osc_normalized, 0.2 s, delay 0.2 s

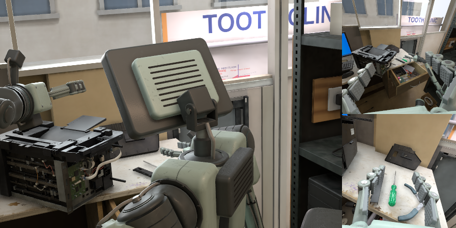R 425 -604 859, 88 -46 -9, -46 -89 0, 70. L 368 68 1216, 28 -95 -13, -92 -30 26, 116. Camera -230 761 1399, 42 -87 -26, -91 -42 -6

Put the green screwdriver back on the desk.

[0.000, 0.000, 0.000, 0.000, 0.000, 0.000, -0.20, 0.000, 0.000, 0.000, 0.000, 0.000, 0.000, -1.00]
